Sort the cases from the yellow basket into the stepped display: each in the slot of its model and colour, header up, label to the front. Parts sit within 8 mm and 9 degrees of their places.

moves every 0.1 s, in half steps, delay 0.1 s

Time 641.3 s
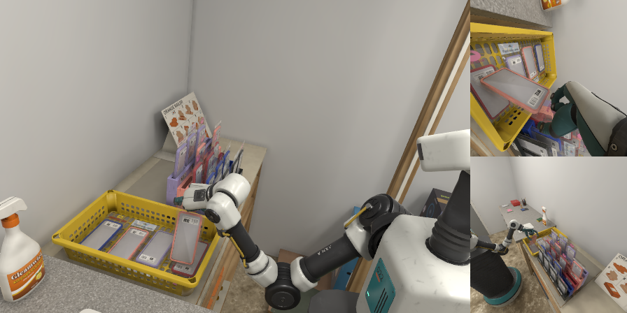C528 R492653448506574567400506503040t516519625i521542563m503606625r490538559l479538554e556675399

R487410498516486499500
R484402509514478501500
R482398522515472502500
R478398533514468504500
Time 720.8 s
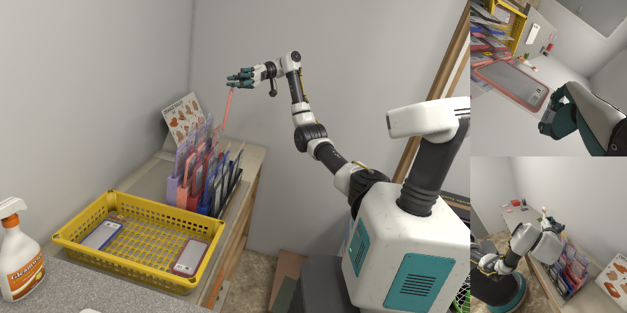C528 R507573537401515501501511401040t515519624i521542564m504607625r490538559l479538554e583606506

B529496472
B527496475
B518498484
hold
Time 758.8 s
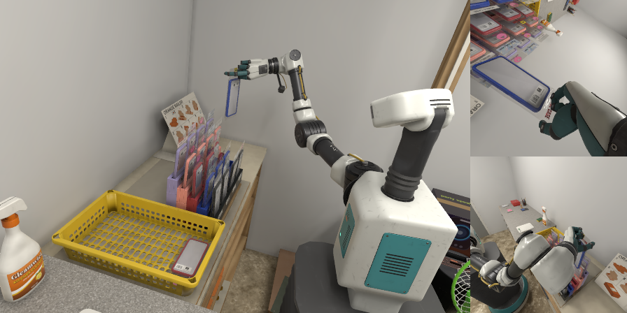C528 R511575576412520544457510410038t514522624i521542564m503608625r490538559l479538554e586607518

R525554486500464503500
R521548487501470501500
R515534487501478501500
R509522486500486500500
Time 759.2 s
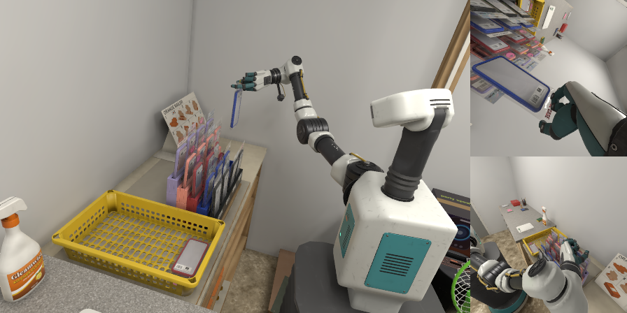C528 R516585574404518522479510403038t514522624i521542564m503608625r490538559l479538554e587604518

R506510489500494500500
hold
R505500493
hold
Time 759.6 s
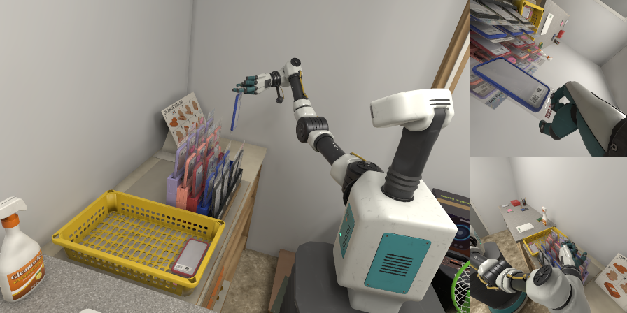C528 R516588573403518518484510402038t514522624i521542564m503608625r490538559l479538554e587602518

hold
hold
hold
hold
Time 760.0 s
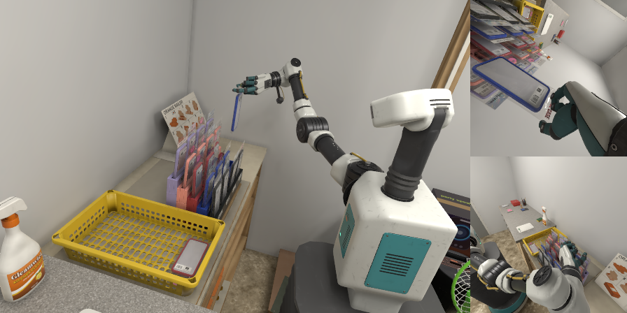C528 R516588573403518518483510402038t514522624i521542564m503608625r490538559l479538554e587603518

R502508493
R505520493499500501500
R506542495498500504500
R507558496497500505500
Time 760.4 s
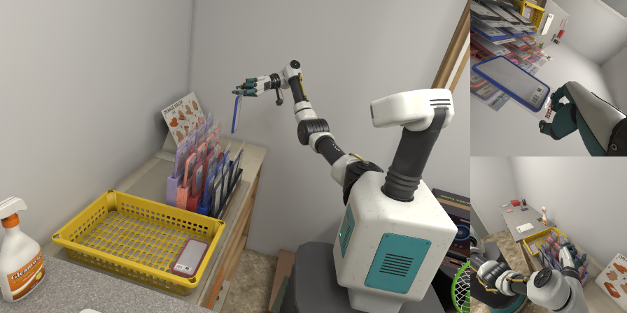C528 R516591573403518518483509402038t514522624i521542564m503608625r490538559l479538554e588605519

R507574499496500504500
R507580499494500503500
R506578500494500503500
R504574499494500503500
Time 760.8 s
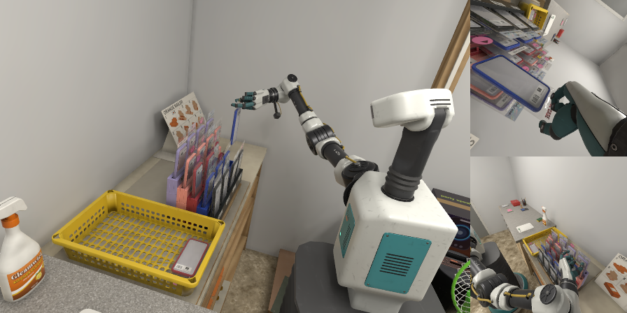C528 R517606574403516518483505402038t514522624i521542564m503608625r490538559l479538554e598612520

R504570499
R504566499496500501500
R503558497
R502550496497498500500
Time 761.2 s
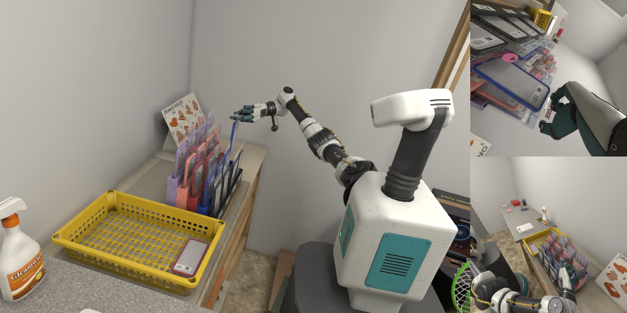C528 R518621576403515517483502402038t514522624i521542564m503608625r490538559l479538554e601616520

R502534496497498500500
R502518493497500500500
R503508492
hold
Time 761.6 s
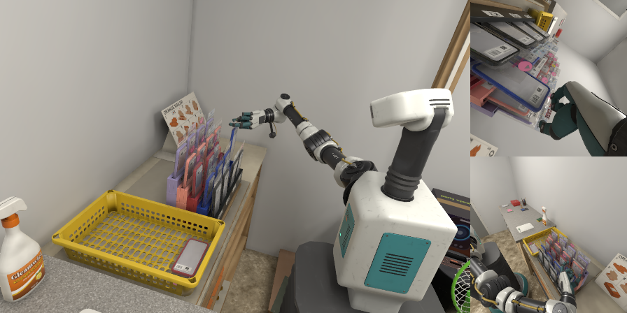C528 R517628576402515516483500401038t514522624i521542564m503608625r490538559l479538554e598618520

hold
R502496493
hold
hold
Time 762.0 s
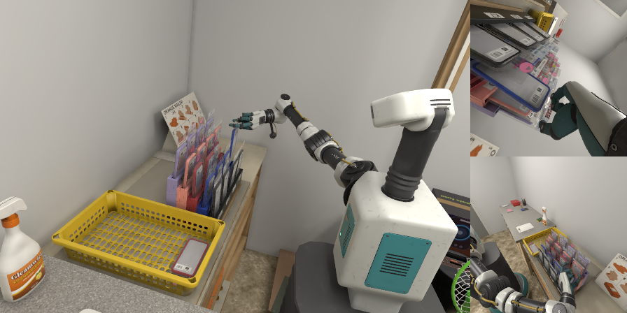C528 R518628576403515517483500401038t514522624i521542564m503608625r490538559l479538554e598618520

hold
hold
hold
hold
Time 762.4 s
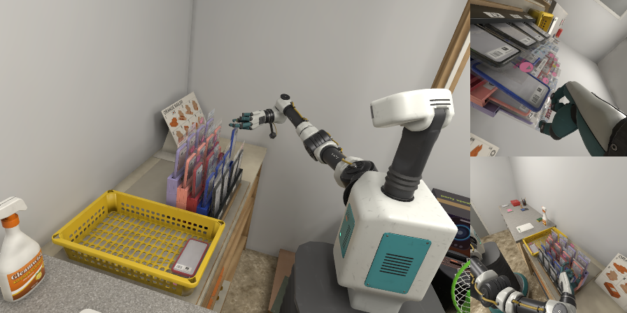C528 R517628576403515516483500401038t514522624i521542564m503608625r490538559l479538554e598618520

hold
R502500490
R503506492
R503508492
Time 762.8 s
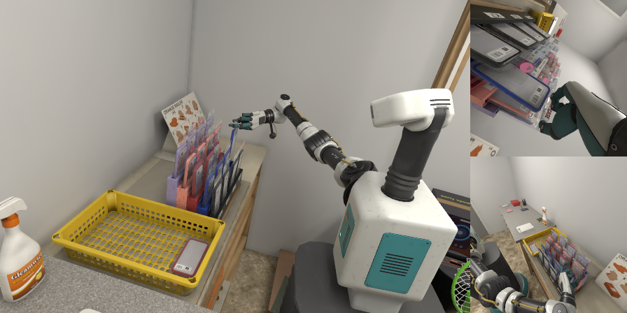C528 R517629576403515516483500401038t514522624i521542564m503608625r490538559l479538554e598618520

R503508492
R503508492
R504506496
R503502497503500500500
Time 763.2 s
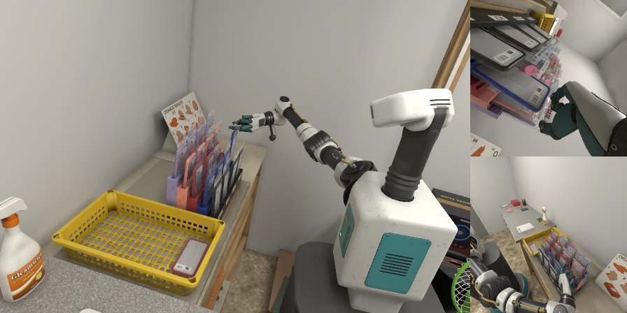C528 R518631577403515517483500401038t514522624i521542564m503608625r490538559l479538554e598619520

R502502493504500499500
R501504486506500497500
R501504483507500499500
R501504480507500499500
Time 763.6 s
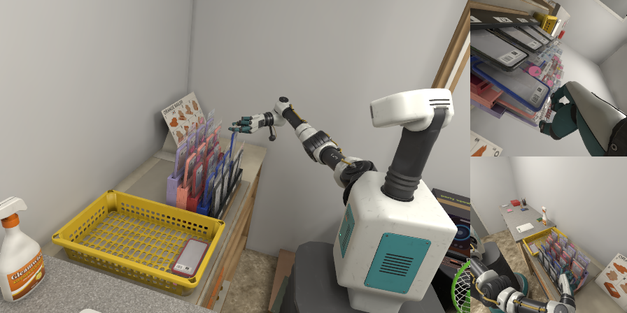C528 R517633576403515517483503401038t514522624i521542564m503608625r490538559l479538554e598619519

R501502483
R500502482506500497500
R498502483507500499500
R499504484
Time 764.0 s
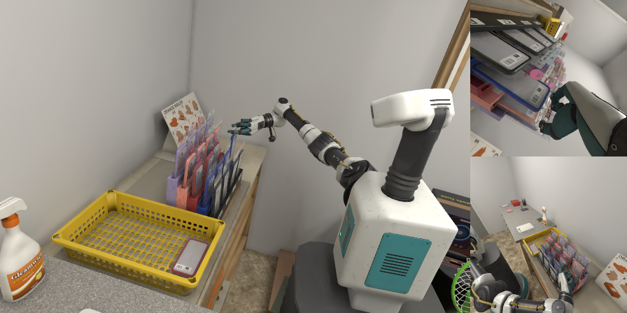C528 R517634574403516517484507402038t514522624i521542564m503608625r490538559l479538554e603620520

R501504486503500500500
R499506487
R502508487502500496500
R505506490499500490500
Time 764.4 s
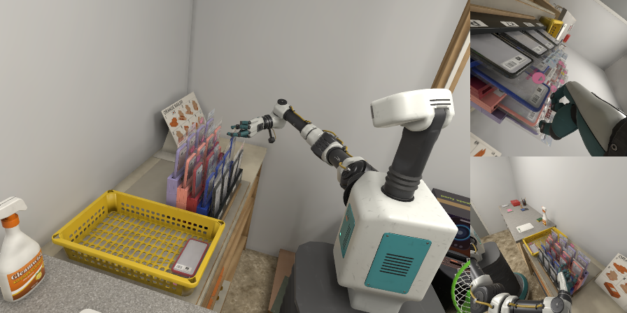C528 R516636573403516518484509402038t514522624i521542564m503608625r490538559l479538554e606619520

R507504493498500486500
R506502492496500487500
R508504491495500486500
R509504492497500484500
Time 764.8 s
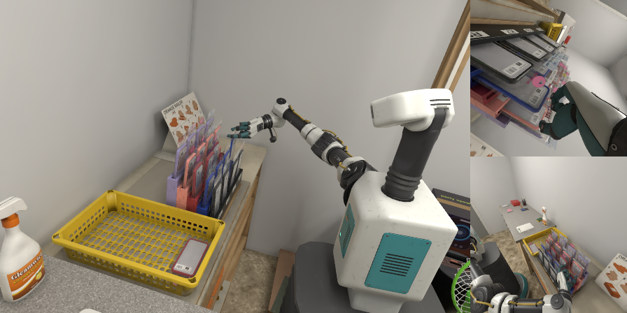C528 R517638572405524517484509402038t514522624i521542564m503608625r490538559l479538554e606619520

R509504492497500484500
R509504492498500486500
R509504492496500487500
R509504492496500487500
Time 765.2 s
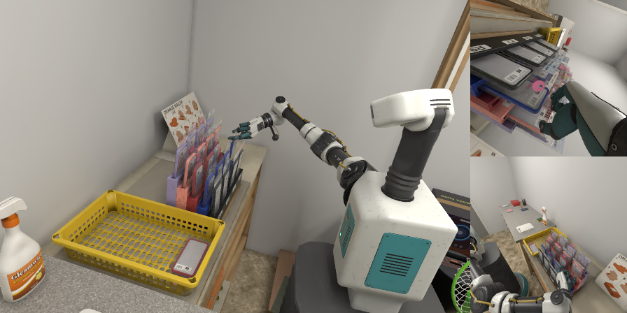C528 R519640572408535517485508401038t514522624i521542564m503608625r490538559l479538554e606619520

R507504493496500487500
R505506493497498484500
R502506493497500484500
R500506492497500484500
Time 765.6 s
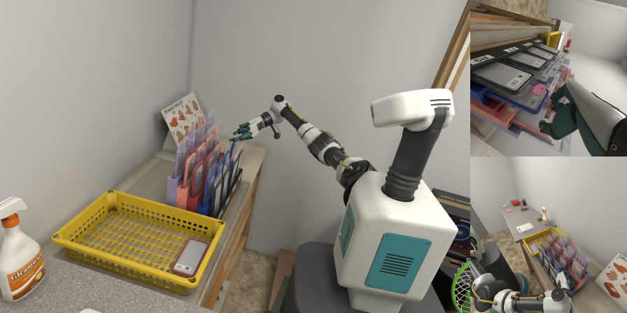C528 R520642572411544515487507401038t514522624i521542564m502608625r490538559l479538554e603620520

R502506496497500484500
R499506496498500486500
R497508494498500489500
R497508494499500490500
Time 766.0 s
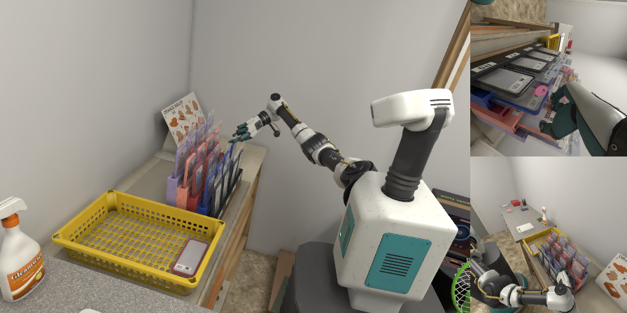C528 R519644572417553514487506401038t514522624i521542564m502608625r490538559l479538554e596621519

R496506493
R496506493
R500506494
R503504495
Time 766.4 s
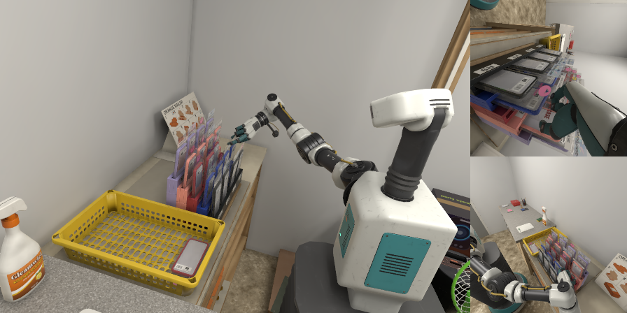C528 R518647572418556513488505401038t514522623i521542564m502608625r490538559l479538554e592621518

R503496492
hold
hold
R503496495
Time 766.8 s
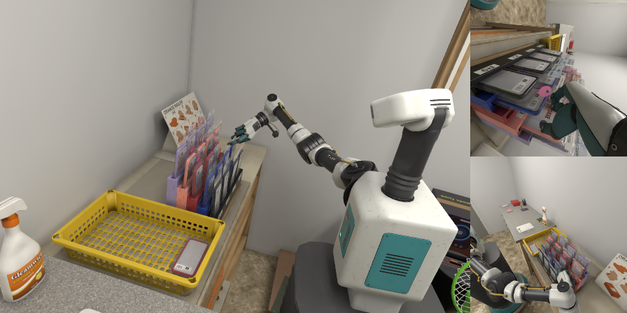C528 R518647572418556513488505401038t513522623i521542564m502608625r490538559l479538554e592621518

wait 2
Rt503493501m500507499
Rt504485500m500509498
Rt506483500m500509498
Rt502488499m500508497
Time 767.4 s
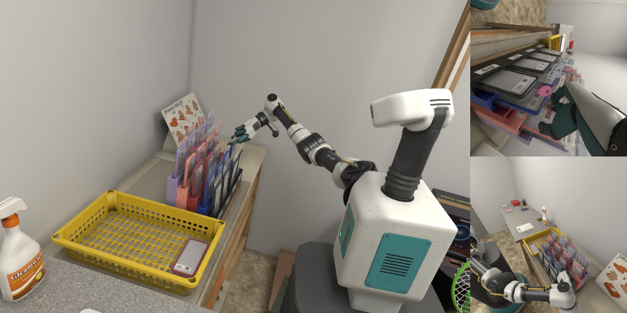C528 R519647572418556513488506401046t516517624i521542564m502613624r490538559l479538554e592621518

Rt499501500m500504500
Rt497507500m500501500
hold
Rt498505500m500498500
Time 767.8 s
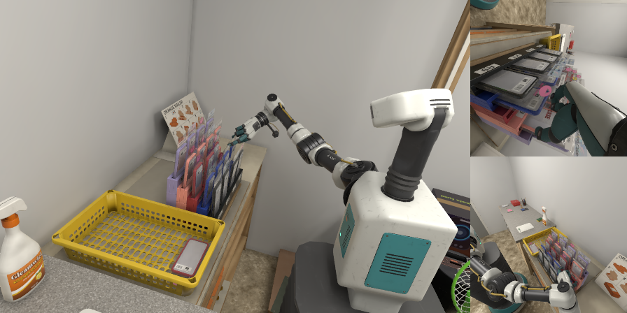C528 R519647572418556513488506401056t517509624i521542564m502620623r490538559l479538554e592621518

Rt499502500
hold
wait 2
R507480493
R513462491
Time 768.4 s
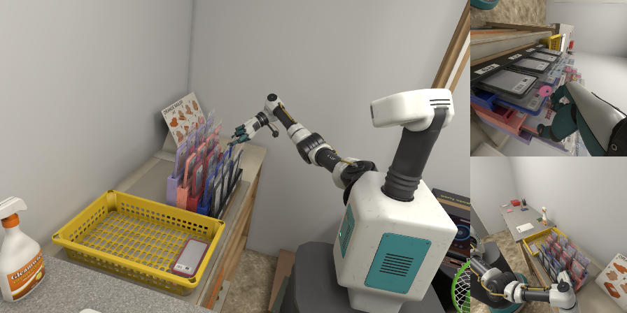C528 R519647572418556513488506401051t515514624i521542564m502618623r490538559l479538554e592621518

R525442489
R532432485
R532426485t500499500
R526428487499498501500m501501501
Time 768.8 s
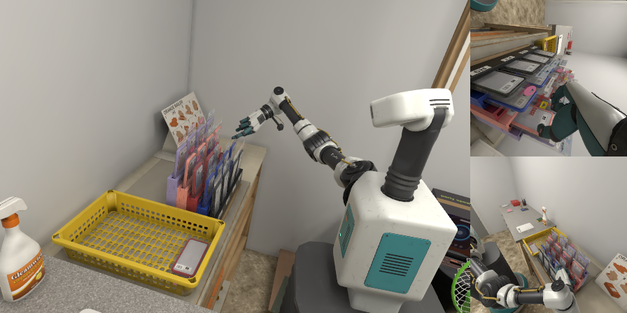C528 R523635571418556514488506401051t515514624i521542564m502618623r490538559l479538554e598619520

R510438491t500498501
R496454496
R492474494500502500500
Rt500499500m501500500
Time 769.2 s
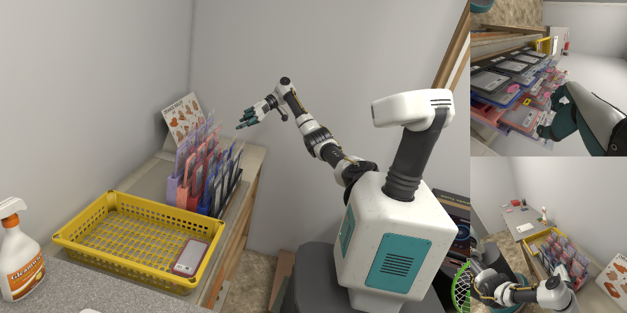C528 R524624570418556512488505401054t515512625i521542564m503619624r490538559l479538554e597615520

hold
hold
hold
hold
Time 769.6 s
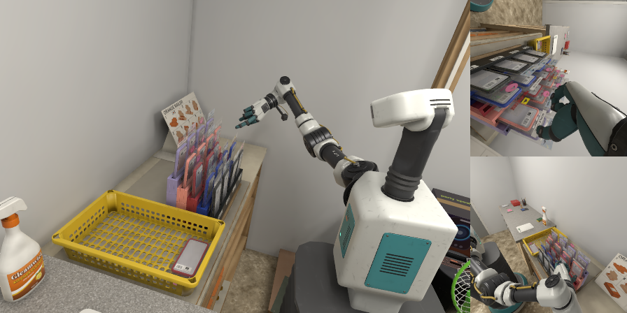C528 R524624570418556513487505401054t515511624i521542564m504619624r490538559l479538554e597615520

hold
R500498492
hold
hold
hold
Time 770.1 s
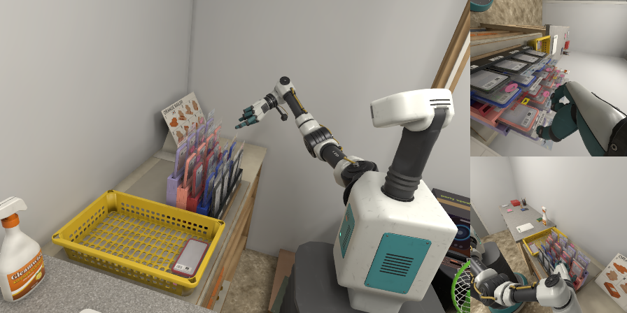C528 R524624570418556513487505401054t515511624i521542564m504619624r490538559l479538554e597615520

B500503500
B498512500
R502496490 B497525500
B495538500
B493549500
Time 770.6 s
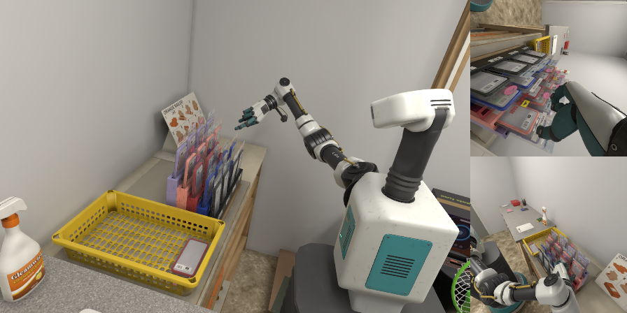C528 R524625567418556513488504401054t515511624i521542564m504619624r490538559l479538554e597615515

B492557500
R506496486 B492562500
R506502495500500500500 B492566500
B491565500
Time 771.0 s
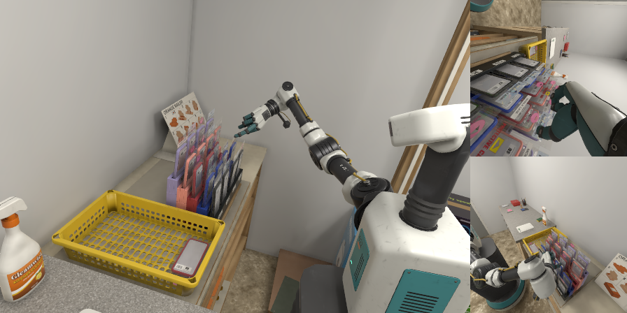C528 R523624542418556513488505401054t515511624i521542564m504619624r490538559l479538554e597615493

B492559500
R504500499 B493553500
B494545500
R499500501 B495533500
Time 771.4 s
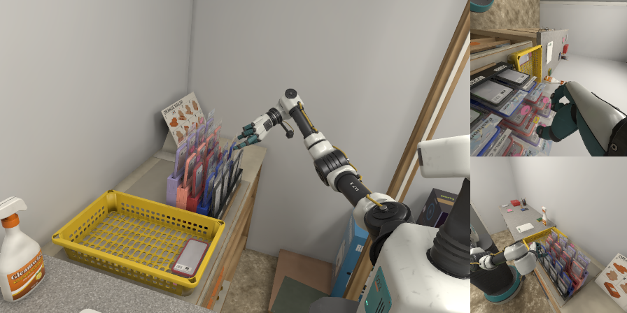C528 R522624516418556513488505401054t515511624i521542564m504619624r490538559l479538554e595615467

B497520500
hold
R501500504
hold
